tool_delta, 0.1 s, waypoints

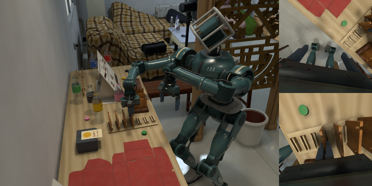R -89 895 1361, 0 100 0, -97 0 -24, 5. L 135 765 1256, 0 100 0, -61 0 79, 110. Base. Camera 971, -2 48 88, 100 4 0

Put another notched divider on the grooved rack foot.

R500500470501500501495 L500501500 B500500500
